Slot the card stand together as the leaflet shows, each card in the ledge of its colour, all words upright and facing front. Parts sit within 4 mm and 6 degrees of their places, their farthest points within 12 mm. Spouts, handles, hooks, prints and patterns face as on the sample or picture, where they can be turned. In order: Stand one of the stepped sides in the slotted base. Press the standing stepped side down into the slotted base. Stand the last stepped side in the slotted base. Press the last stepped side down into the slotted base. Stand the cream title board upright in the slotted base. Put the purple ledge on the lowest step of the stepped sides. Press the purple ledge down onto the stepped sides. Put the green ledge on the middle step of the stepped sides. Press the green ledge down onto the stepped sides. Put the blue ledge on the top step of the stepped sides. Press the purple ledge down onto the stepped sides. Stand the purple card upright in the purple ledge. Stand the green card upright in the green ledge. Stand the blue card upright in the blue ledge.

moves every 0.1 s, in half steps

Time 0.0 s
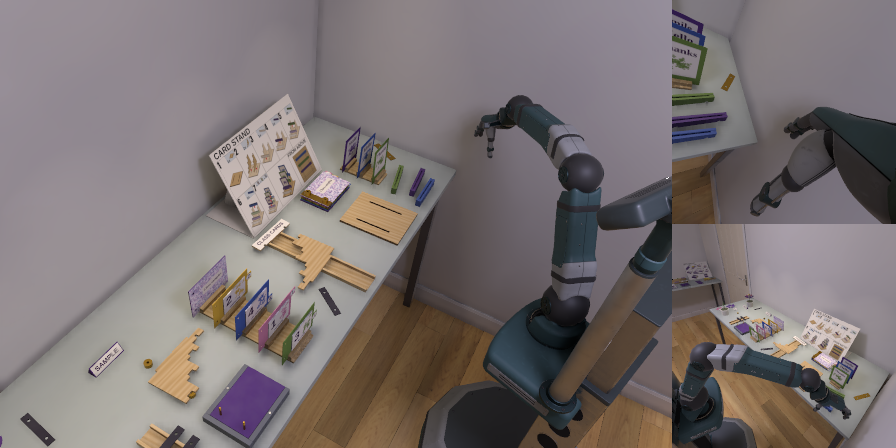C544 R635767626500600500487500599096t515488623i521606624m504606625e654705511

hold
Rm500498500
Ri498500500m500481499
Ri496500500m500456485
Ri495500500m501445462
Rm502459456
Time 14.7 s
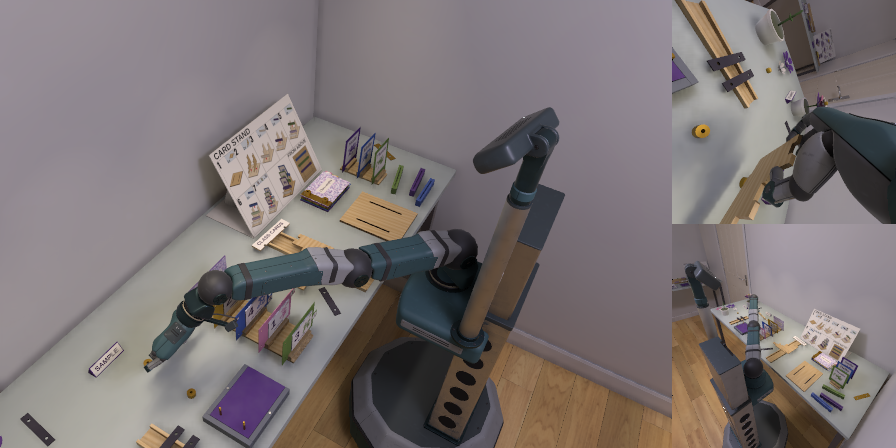C544 R409791434462589525444500417027t516518607i516576607m506545562e520765483

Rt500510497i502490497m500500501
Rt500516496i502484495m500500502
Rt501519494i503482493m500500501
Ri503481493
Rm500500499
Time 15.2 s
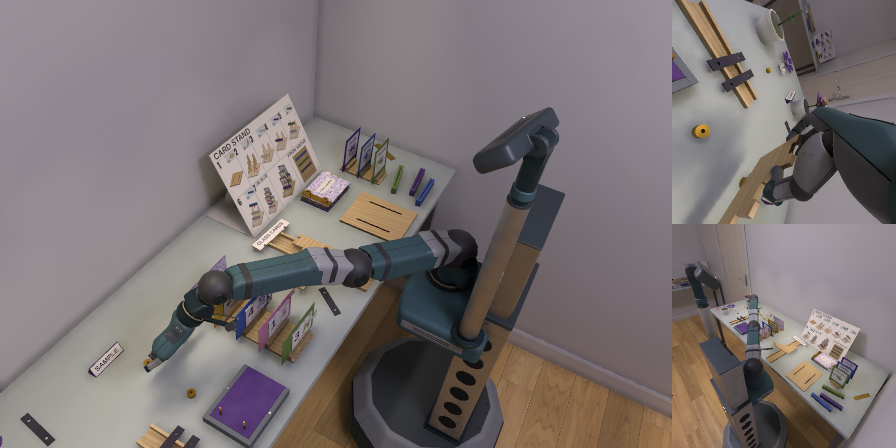C544 R409791434462589525444500417026t517519607i516576608m506545564e520765483

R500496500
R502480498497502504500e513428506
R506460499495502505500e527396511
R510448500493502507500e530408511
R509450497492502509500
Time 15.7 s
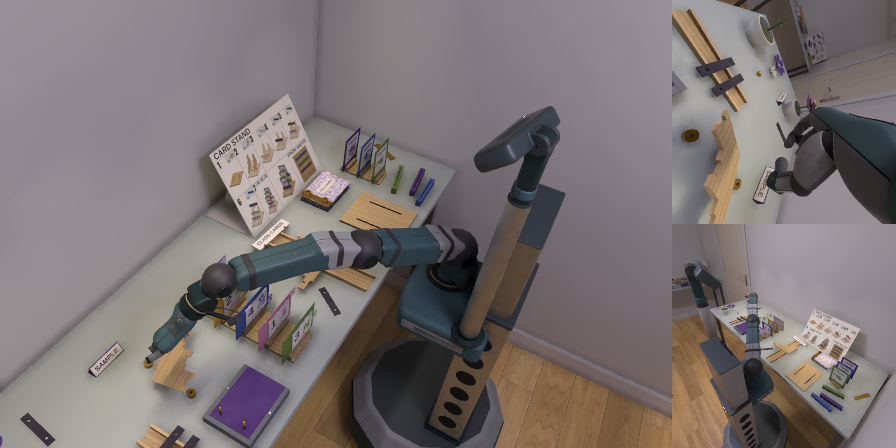C544 R410784434459588523443495418009t517530604i518563603m506545563e524750485

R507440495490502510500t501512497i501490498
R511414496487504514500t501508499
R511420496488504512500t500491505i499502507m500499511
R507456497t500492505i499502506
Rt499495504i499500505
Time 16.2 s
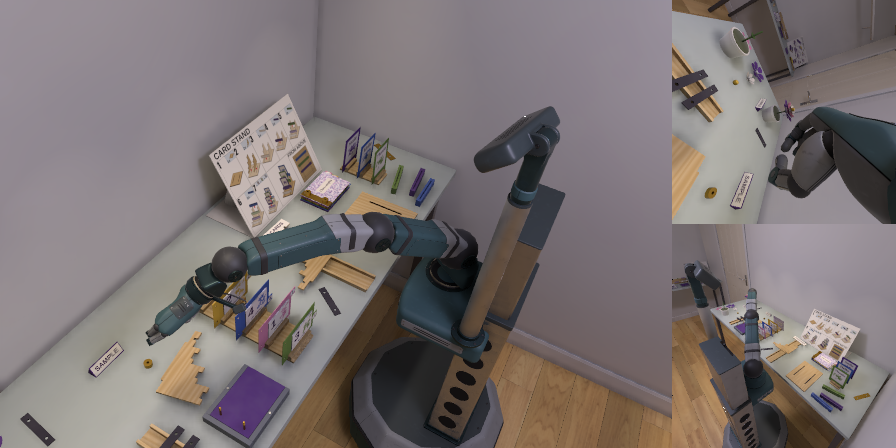C544 R412768432452586517442483420002t518533606i519557607m506543573e530737487

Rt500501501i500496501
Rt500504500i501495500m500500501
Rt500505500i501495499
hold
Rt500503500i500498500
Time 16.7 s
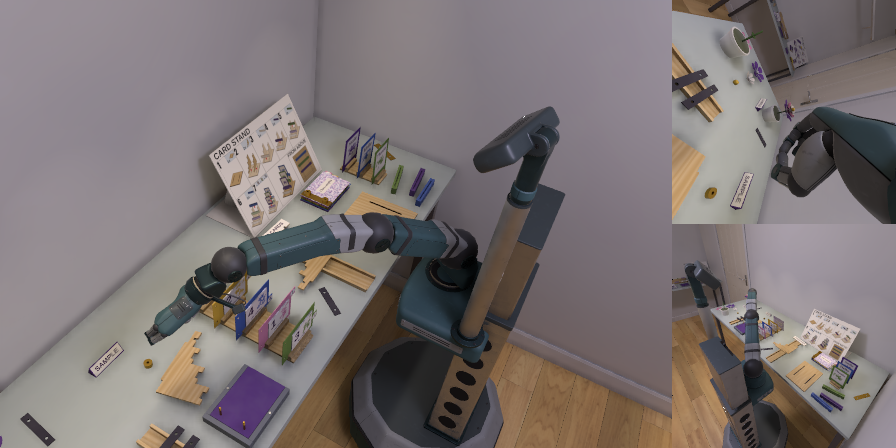C544 R411769432452586517442483420000t518539607i519552608m506543574e530737487

Rt500503500
Rt500504500
Rt500501499i500498499
R504510499502498500500m500500499
R518546491508492501500t500493502i499507500
R531580485512486502500t497482503i498517501m500500501
R536596482516484503500t498479502i497526501m500500501
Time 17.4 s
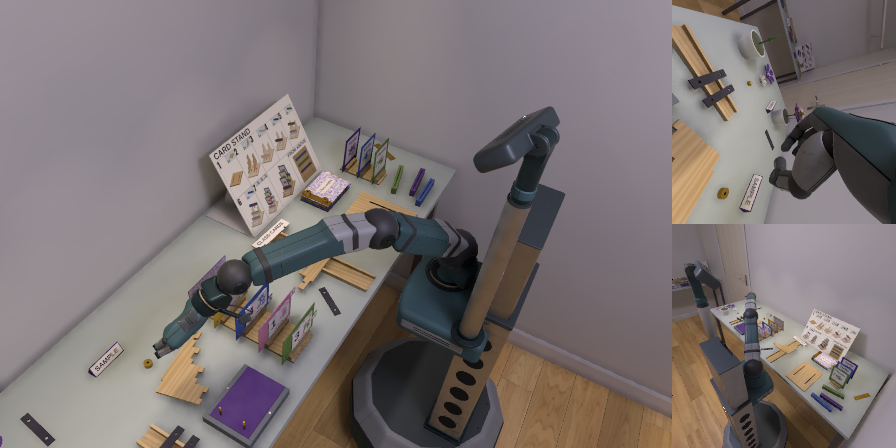C544 R415779430450584519448488416010t516528609i518563609m506543574e533734487

R536598482516482503500t498482500
R536598482516482503500t500490499i498512500
R536592482514484502500i499504500
R531580483512486502500
R525566486510488502500
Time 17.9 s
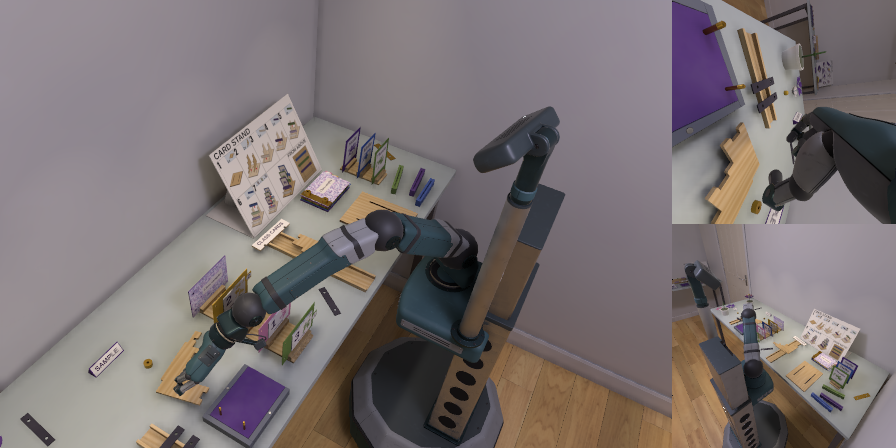C544 R423802426445580522460497408031t516515608i516579609m506543574e535732484

R520552491508490501500
R516538493506492501500
R509522495
hold
R500500500500500500500
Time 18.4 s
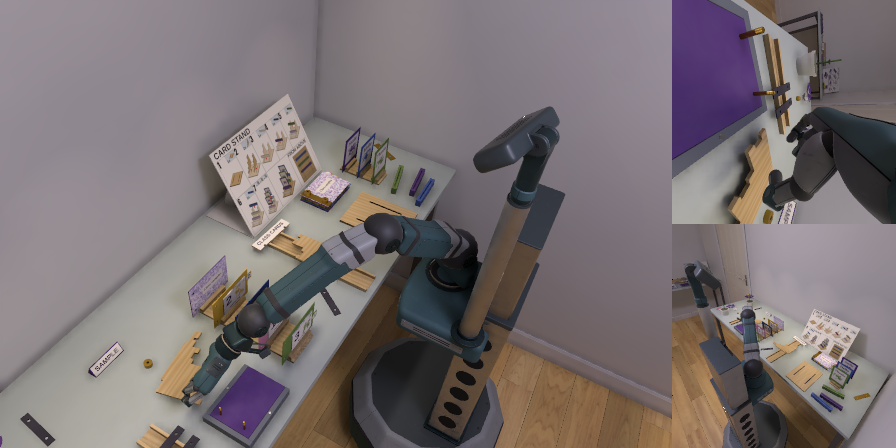C544 R426809425443579522464500407032t516515608i516579609m506543574e535734483

hold
hold
R502518500
R502538500500500502500
R500546500
R500538500
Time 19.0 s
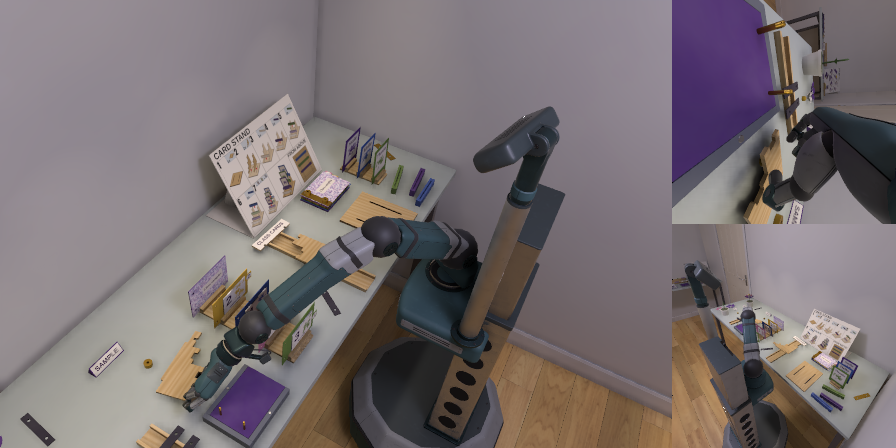C544 R426816425442579522464500407032t516515608i516579609m506543574e534736482

R500530500
R500524500
R500514500
hold
hold
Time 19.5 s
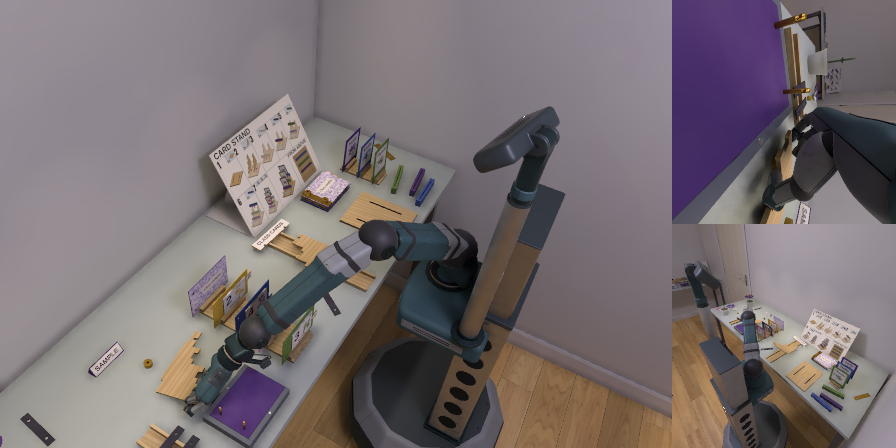C544 R426820425442579522464500407032t516515608i516579609m506543574e532738481

R500492500
R500480500
R500460500
R502444500
R500430500
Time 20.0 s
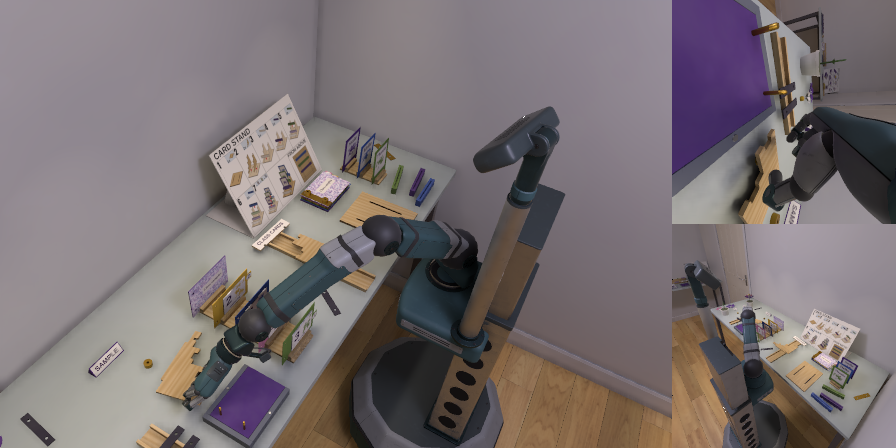C544 R426811425442579522465500407032t516515608i516579609m506543574e534735482

R500430500
R500444500
R502466500
R500484500
hold
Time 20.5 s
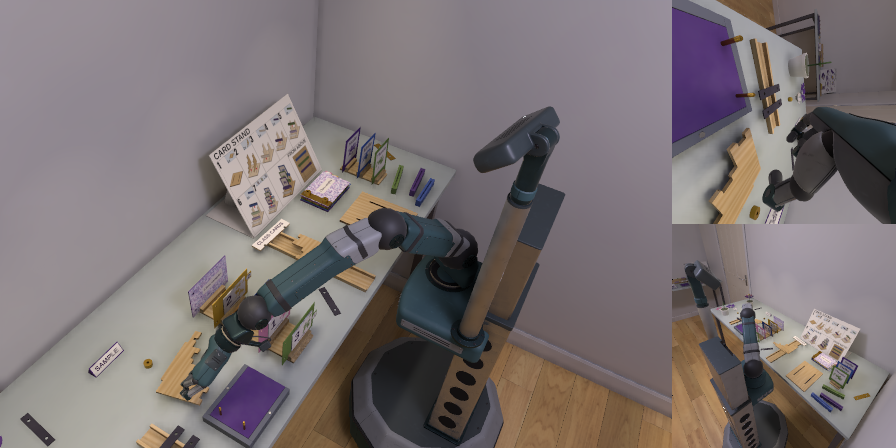C544 R426801425442579522465500407032t516515608i516579609m506543574e537731484

hold
hold
hold
R500530502
R500558502
R498568502
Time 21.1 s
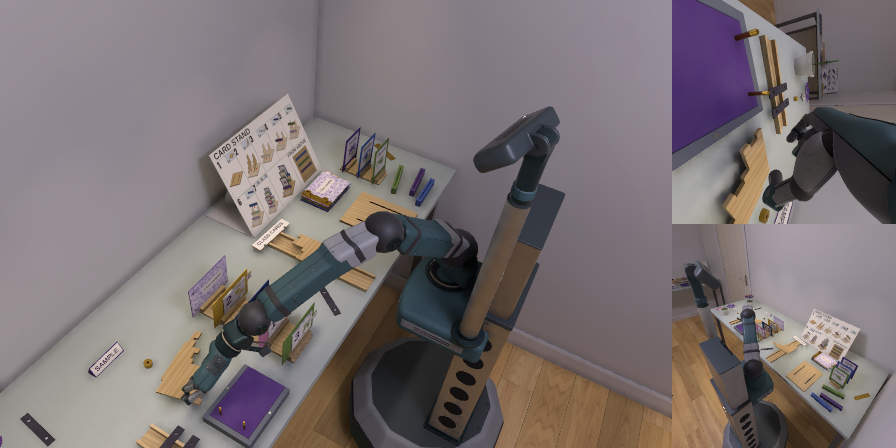C544 R426809425443579522464500407032t516515608i516579609m506543574e535733483

R500554500
R500544500
R500536500
R500532500
R502524500
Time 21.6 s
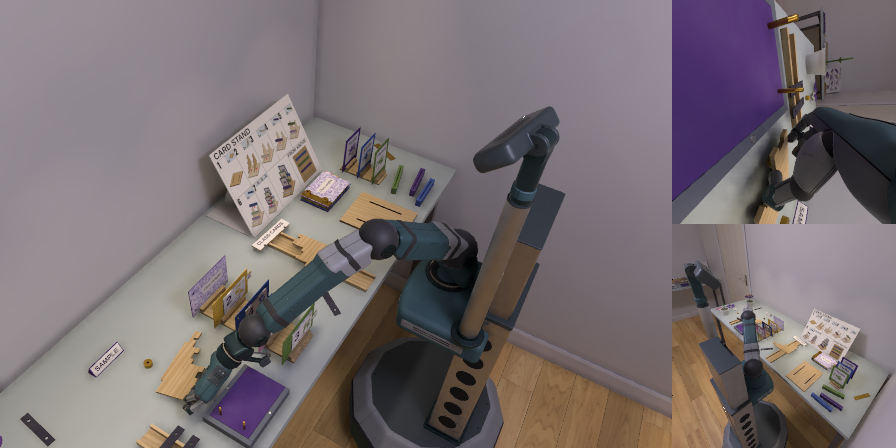C544 R426818425442579522464500407032t516515608i516579609m506543574e533737482

R502514500
hold
R500500500
hold
Rt501504498i501495498
hold
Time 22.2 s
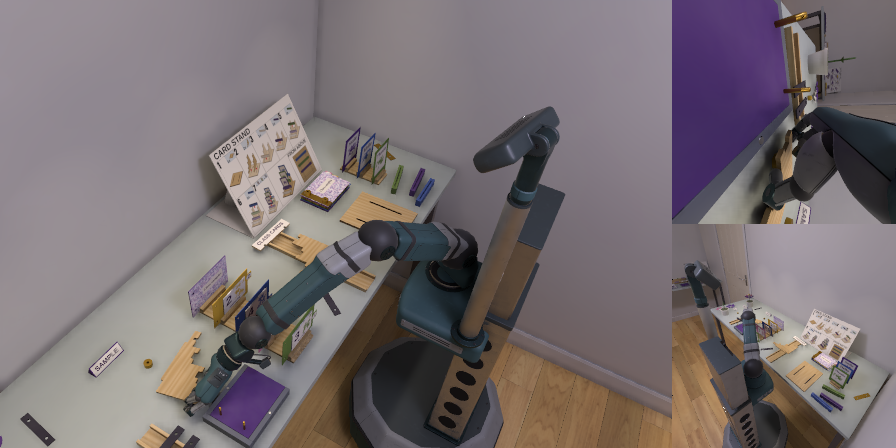C544 R426820425442579522464500407029t516516607i516577608m506543574e532738481

Rt501504499
Rt499500500i500501500
Rt499502501i500498500m500500498
Rt499504500i500496499m500500497
Rt500504500m500500497
Rt501507498i501494498m500500497
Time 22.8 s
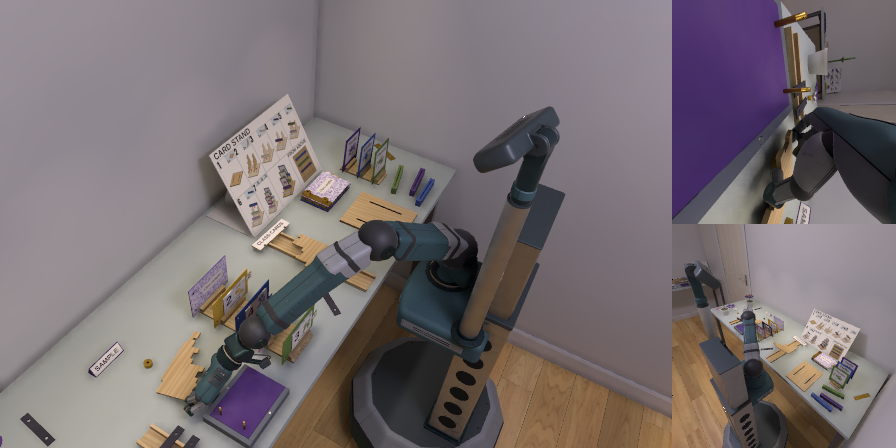C544 R426820425442579522464500407028t515517608i516576608m506543572e532738481

Rm500500497
Rt501506498m500500497
Rm500500497
Rm500500497
R500492500
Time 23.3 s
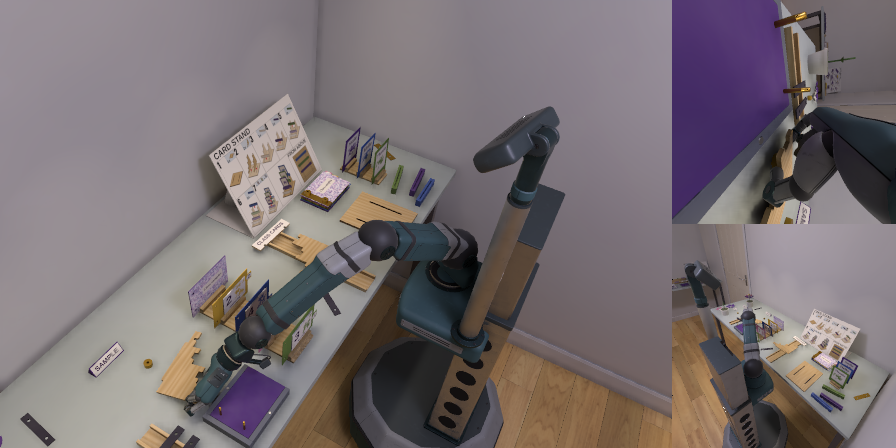C544 R426820425442579522464500407027t516518607i516576607m506544567e532738481

R500484500m500500497
R498470502499504496500
R495460503495508491500
R489448504494512489500m500501498
R484444507494512489500
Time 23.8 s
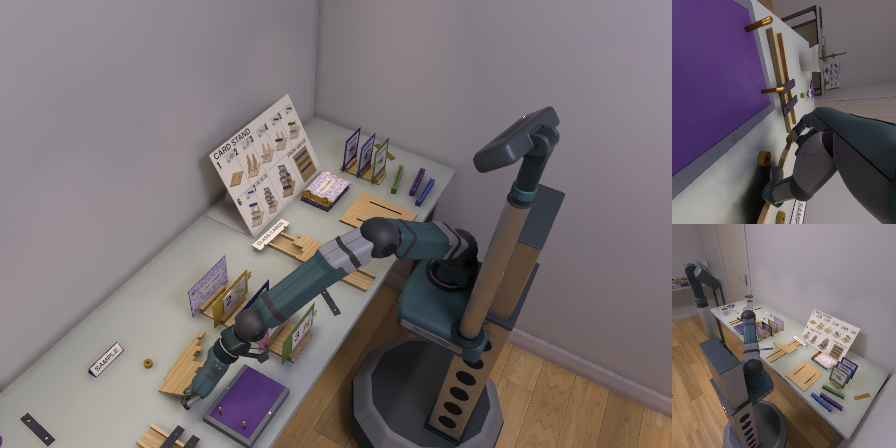C544 R425813426448582522460500408027t516518607i516576607m507544564e533736482

R476442512494514487500
R469442515494514487500
R465442516494516489500
R465444514494514491500
R471440513492510501500
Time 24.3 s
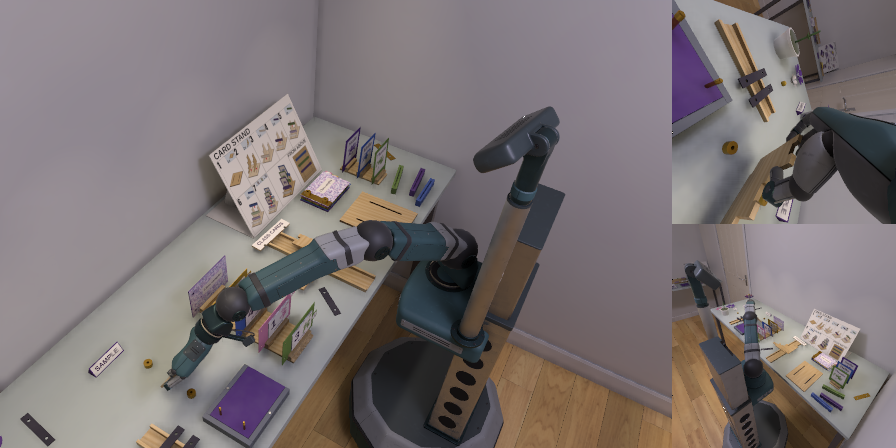C544 R419799428458588524450500413027t517518607i516576607m506545562e529741483

R478436510492506513500
R488440508491502519500
R495450503491500519500
R500474502
hold
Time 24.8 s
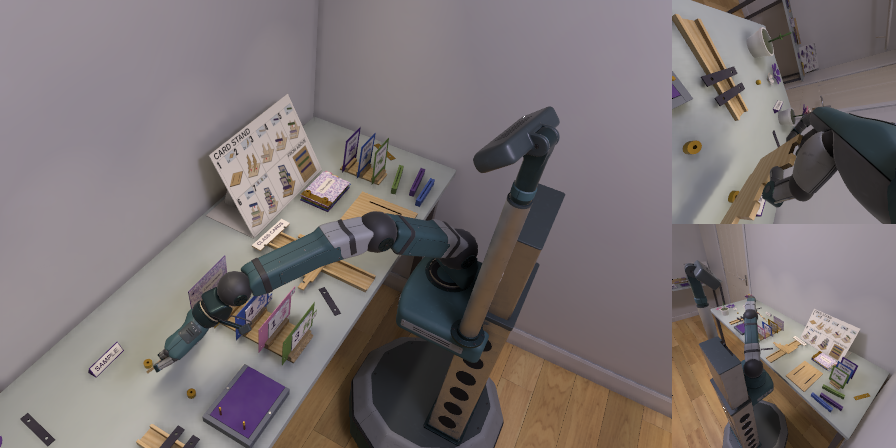C544 R414785430450585518447487416027t517518607i516576607m506545562e532735486

R500500500500500502500
R500500500
hold
hold
Rt500507498i501493498m500500501
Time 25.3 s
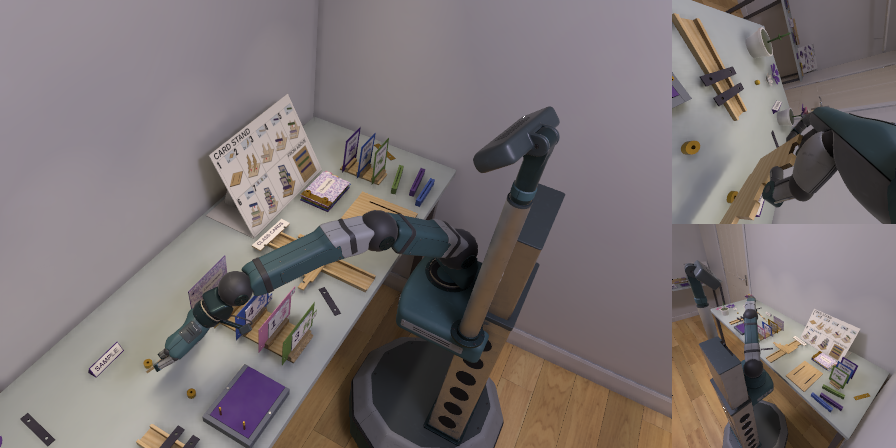C544 R414785430449584518448487416027t517518607i516576607m506545562e532735486

Rt500512497i502488497
Rt500515496i502485495
hold
hold
R500462502
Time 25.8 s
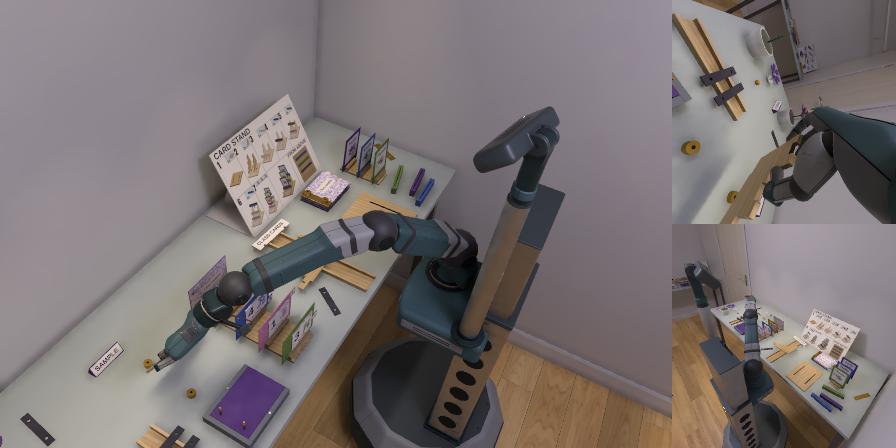C544 R414785430450584518448487416027t516519607i516576607m506545563e532735486

R500428502m500501499
R500406500500500500500
R502410500
R507412497500500498500
R515414495499502496500
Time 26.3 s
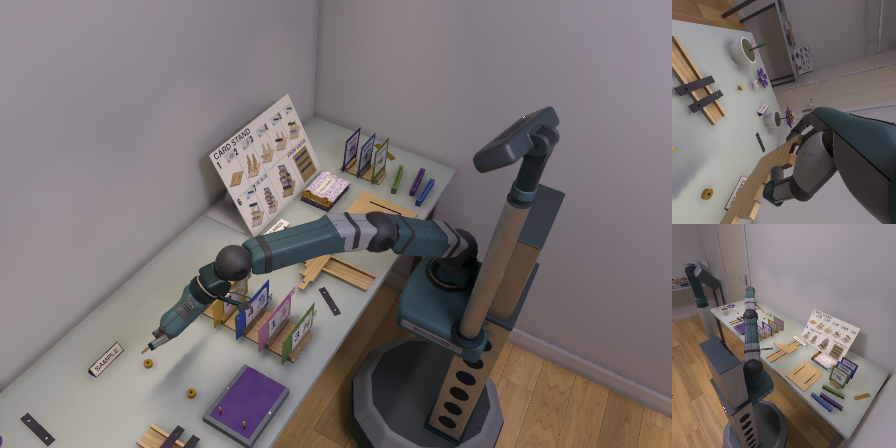C544 R415765430450585518448487416027t516519607i516576607m506546562e532735486

R539434487494504491500
R558460480490506488500
R576478475489506484500
R582490472487508481500
R581498468487508481500
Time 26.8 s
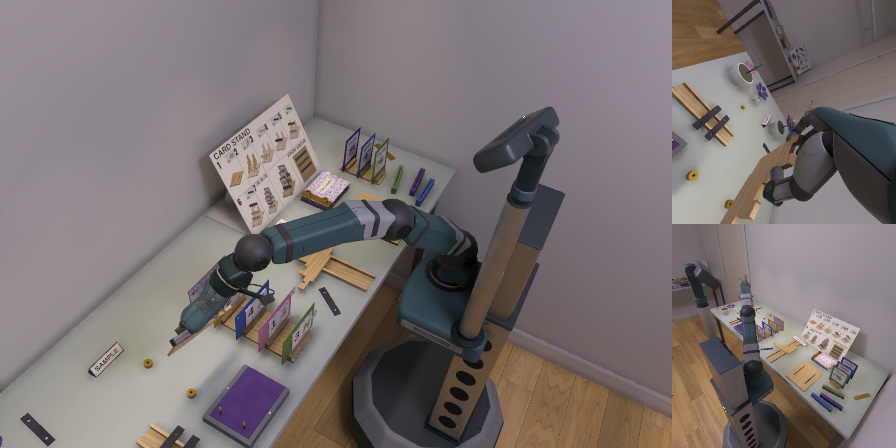C544 R432755423462592512441487420027t516519607i516576607m506546562e540725486

R583498468489508482500
R583498470489508480500
R583500468491508480500
R583498468491508480500
R583498468491508482500
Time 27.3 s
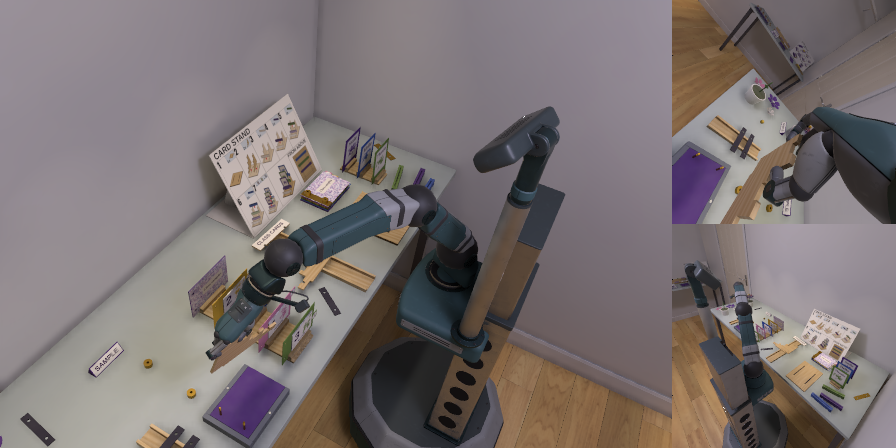C544 R453755415479598506434490426027t516519607i516576607m506546562e552715487

R583498470491508482500
R583498468493508481500
R581498468493508481500
R581500466493508481500
R583500468495508481500
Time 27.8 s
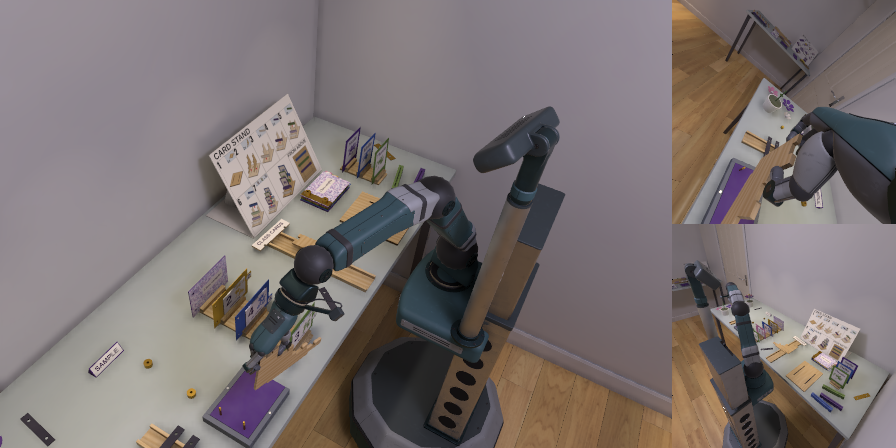C544 R475755407495600500428496431027t516519607i516576607m506546562e561709488

R581504470495506483500
R561528476496504487500
R542550483497504491500
R518542491
R507516495500500498500
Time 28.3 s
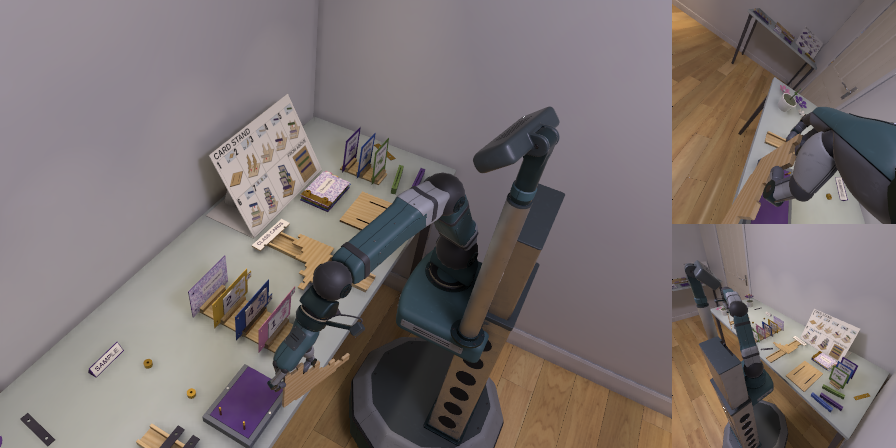C544 R486763403503600497425500434027t516519607i516576607m506546562e567707489

hold
hold
B499500500
B493500500
B482500500
